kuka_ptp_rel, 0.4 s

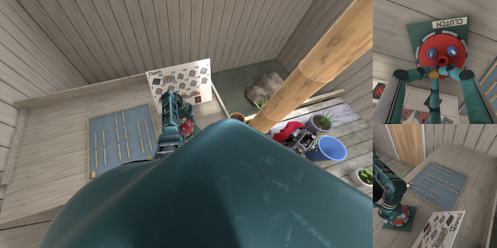R joints 47 32 56 -40 -89 -88, 346 -390 94, 0 0 -100, 74 67 0, 21, tips 0 -20 152, 16 9 152, -16 9 153. Torso joints 830. Base. Head -53 63. Camera 69 -50 885, 28 -36 -89, -79 -61 0

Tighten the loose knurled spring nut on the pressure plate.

PTP_REL {A1 2.42, A2 -9.23, A3 15.49, A4 10.21, A5 19.74, A6 -38.68}
GRIP(20.9)
SET_thumb({thumb_x 0.0, thumb_y 1.4, thumb_z 0.0})
